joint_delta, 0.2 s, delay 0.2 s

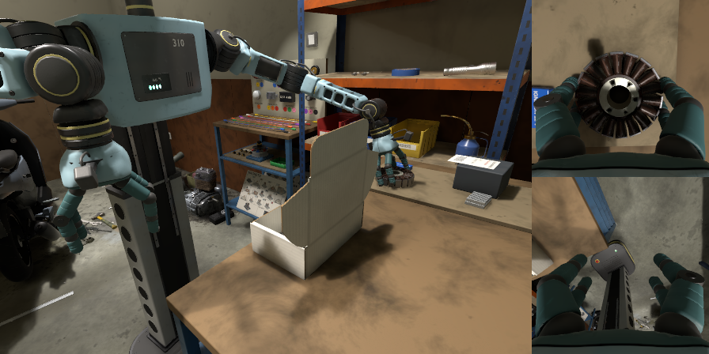R joints 110 87 -117 137 -94 84 -10, 329 -293 1031, 0 0 -100, -50 -86 0, 87, tips 19 -52 131, 19 52 132, -19 51 131, -19 -51 131. L joints 41 63 -56 71 -104 50 -95, 556 466 883, 39 -5 -92, -14 -99 0, 104, tips 19 58 131, 19 -62 130, -19 -61 131, -19 59 131. Torso joints 794. Base. Camera 742 -449 1257, -56 73 -39, 80 59 -6

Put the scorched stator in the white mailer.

R500500500500500500500499t500500500i500500500m500500500r500500500 L500500500501499500502481t500459499i500566493m500566492r500439493 B500500500
